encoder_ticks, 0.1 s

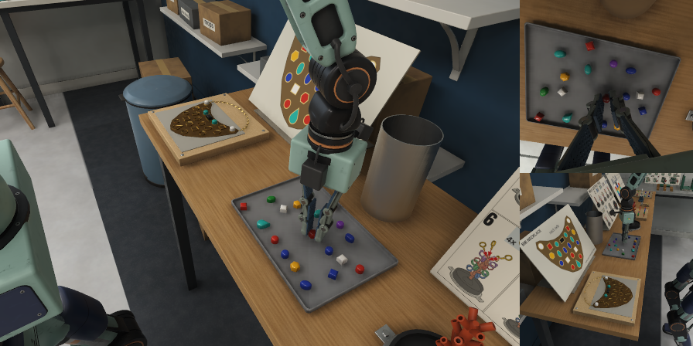R joints 6 41 -8 111 11 29 -44, 477 -101 38, 0 0 -100, 38 -93 0, 13. Torso joints 400. Base. Camera 163 -380 489, 44 64 -63, 83 -56 2
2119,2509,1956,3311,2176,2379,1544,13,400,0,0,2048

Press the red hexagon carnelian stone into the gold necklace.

2106,2483,1950,3316,2170,2400,1555,0,400,0,0,2048
